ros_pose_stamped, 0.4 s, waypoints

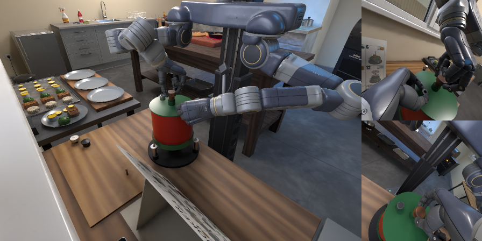R 343 38 284, 0 0 -100, -100 1 0, 26, tips 15 27 124, 24 67 126, 6 68 125, -10 40 62, -21 39 56. L 346 98 243, -24 -83 -50, -96 27 0, 5, tips 16 -31 124, 16 -57 126, 7 -45 63, -10 -43 56, -22 -42 51. Base. Camera 741 526 582, -56 -61 -56, -74 67 0
right_pose: {position: {x: 0.3427, y: 0.0376, z: 0.2836}, orientation: {x: -0.704, y: 0.710, z: -0.001, w: 0.000}}
right_gripper: {position: 0.0258}
right_thumb: {thumb_x: 0.0146, thumb_y: 0.0269, thumb_z: 0.1242}
right_index: {index_x: 0.0239, index_y: 0.0675, index_z: 0.1256}
right_middle: {middle_x: 0.0058, middle_y: 0.0679, middle_z: 0.1251}
right_ring: {ring_x: -0.0096, ring_y: 0.0399, ring_z: 0.0622}
right_little: {little_x: -0.0207, little_y: 0.0391, little_z: 0.0559}
left_pose: {position: {x: 0.3456, y: 0.0978, z: 0.2428}, orientation: {x: 0.522, y: -0.691, z: 0.301, w: 0.399}}
left_gripper: {position: 0.0053}
left_thumb: {thumb_x: 0.0159, thumb_y: -0.0310, thumb_z: 0.1240}
left_index: {index_x: 0.0158, index_y: -0.0571, index_z: 0.1258}
left_middle: {middle_x: 0.0067, middle_y: -0.0454, middle_z: 0.0629}
left_ring: {ring_x: -0.0103, ring_y: -0.0427, ring_z: 0.0561}
left_little: {little_x: -0.0218, little_y: -0.0419, little_z: 0.0509}
base: {forward: 0.0000, left: 0.0000, turn_left: 0.000}

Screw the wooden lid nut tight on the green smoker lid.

right_pose: {position: {x: 0.3438, y: 0.0370, z: 0.2834}, orientation: {x: -0.613, y: 0.790, z: 0.001, w: 0.001}}
right_gripper: {position: 0.0112}
right_thumb: {thumb_x: 0.0158, thumb_y: 0.0394, thumb_z: 0.1213}
right_index: {index_x: 0.0227, index_y: 0.0590, index_z: 0.1236}
right_middle: {middle_x: 0.0056, middle_y: 0.0617, middle_z: 0.1231}
right_ring: {ring_x: -0.0095, ring_y: 0.0397, ring_z: 0.0583}
right_little: {little_x: -0.0207, little_y: 0.0392, little_z: 0.0530}
left_pose: {position: {x: 0.3458, y: 0.0979, z: 0.2421}, orientation: {x: 0.522, y: -0.691, z: 0.300, w: 0.399}}
left_gripper: {position: 0.0000}
left_thumb: {thumb_x: 0.0161, thumb_y: -0.0461, thumb_z: 0.1193}
left_index: {index_x: 0.0180, index_y: -0.0426, index_z: 0.1200}
left_middle: {middle_x: 0.0067, middle_y: -0.0455, middle_z: 0.0629}
left_ring: {ring_x: -0.0104, ring_y: -0.0429, ring_z: 0.0560}
left_little: {little_x: -0.0214, little_y: -0.0419, little_z: 0.0507}
base: {forward: -0.0002, left: 0.0000, turn_left: 0.000}
